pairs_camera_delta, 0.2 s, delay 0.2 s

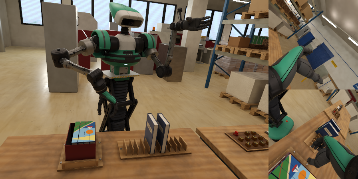R -157 128 933, -27 95 19, 87 15 48, 41, tips 15 19 124, 21 75 125, 4 75 125, -12 75 122, -28 77 109. L 362 -403 984, -13 20 -97, -99 -5 13, 96, tips 15 12 123, 21 -106 124, 4 -106 125, -13 -107 122, -28 -104 102. Base. Camera 662, 9 -94 -33

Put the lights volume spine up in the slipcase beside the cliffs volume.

R: position x=+94 y=+21 z=+76 rotation rx=-17.1 ry=-2.2 rz=-2.9 grip=-1 thumb thumb_x=+0 thumb_y=+0 thumb_z=+0 index index_x=+0 index_y=+0 index_z=+0 middle middle_x=+0 middle_y=-1 middle_z=+0 ring ring_x=+0 ring_y=+0 ring_z=+0 little little_x=+0 little_y=+0 little_z=+0 | L: position x=+0 y=+0 z=+0 | base forward=+0 left=+0 turn_left=+0.0
